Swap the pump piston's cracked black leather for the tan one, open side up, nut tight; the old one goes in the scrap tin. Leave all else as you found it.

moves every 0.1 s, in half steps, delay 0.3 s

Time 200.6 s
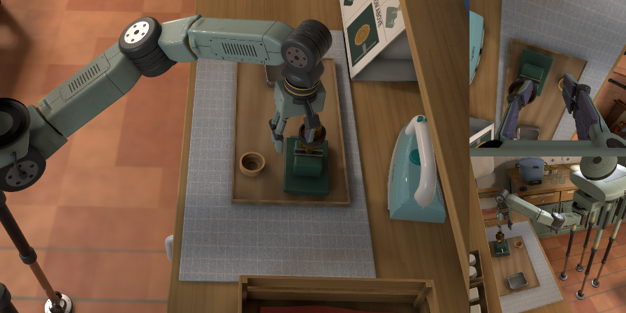C552 R534729443500600500402500480055e459704476

R473498577500524497500
R447498555501524499500
R437500517501524499500
R437500481500524500500
R458498451500524503500
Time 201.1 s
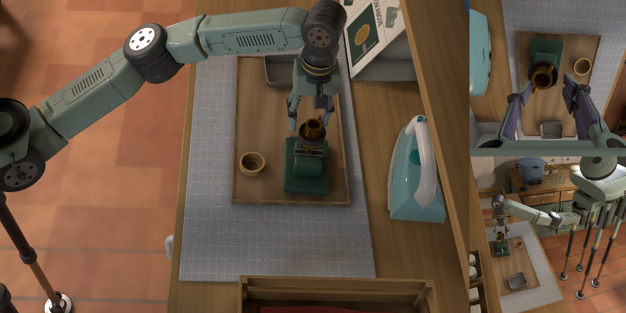C552 R538729458500600499400500500055e458704480

R488498435500524503500
R523498436499526501500
R550500457499526501500
R568500493500524500500
R568502527500524500500
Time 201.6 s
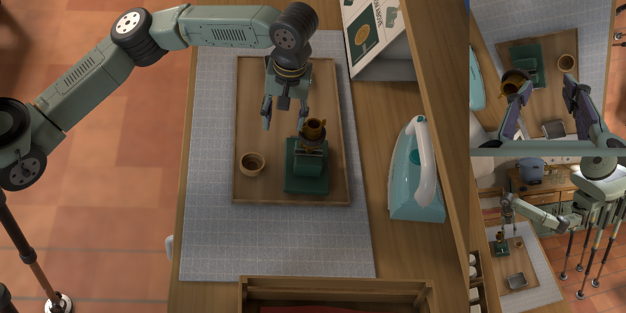C552 R526729453500600500402500522055e452704489

R549500561500524500500
R522500580501524499500
R488500578500524497500
R460500559500524497500
R441498521501524499500
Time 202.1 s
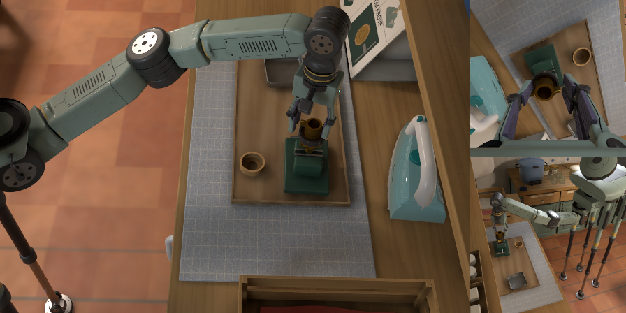C552 R540729453499600499410499544055e461704474

R436498488501524501500
R451498455499526501500
R479498438499524501500
R516498435500526500500
R549500450500526500500
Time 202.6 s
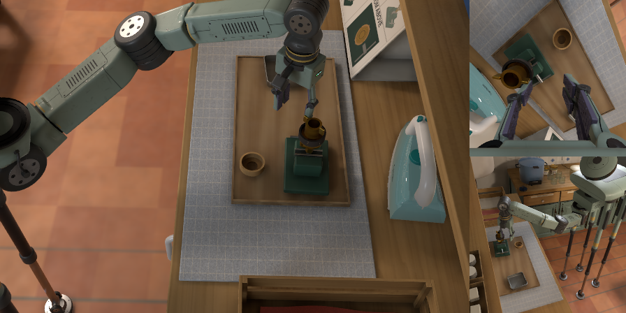C552 R531729464501600500422500562055e452705489

R573502482499526501500
R578500514500524500500
R559500540501520499500
R535500548501516499500
R516500535501510499500
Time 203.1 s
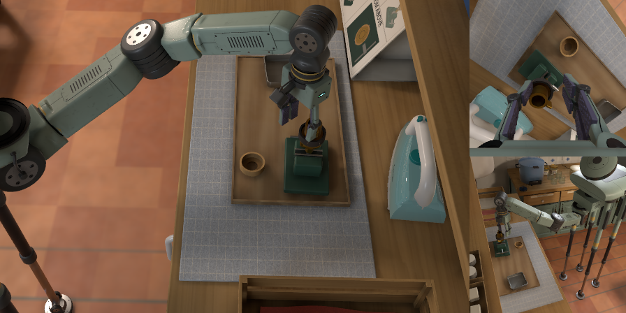C552 R536728452500600499438500579055e459705479

R506500514
hold
hold
hold
hold
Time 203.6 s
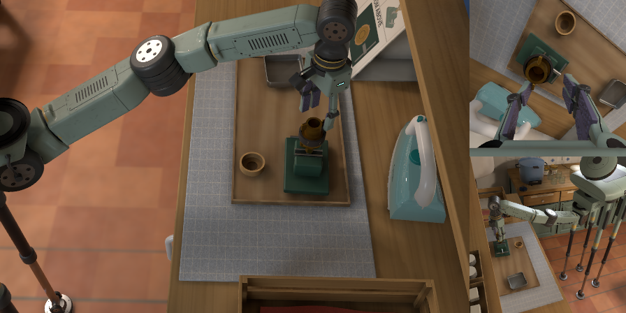C552 R545728460499600499449500586055e463704468

R500500503
hold
hold
hold
R497500486
R494500472
